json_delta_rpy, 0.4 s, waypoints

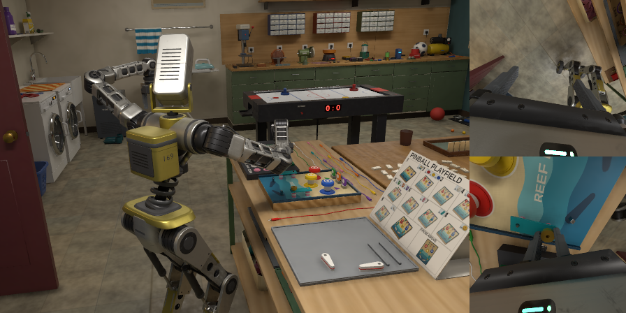R 545 -140 90, 0 0 -100, -97 23 0, 24. L 294 448 359, 0 0 -100, 0 -100 0, 110. Base. Camera -912 -1145 748, 71 63 -32, 65 -75 -3

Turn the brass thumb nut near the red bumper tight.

{"right": {"position": {"x": -0.1, "y": -0.7, "z": -0.2}, "rotation": {"roll": 0.0, "pitch": 0.0, "yaw": 34.7}, "grip": 0.36}, "left": {"position": {"x": 0.0, "y": -0.1, "z": 0.0}}}
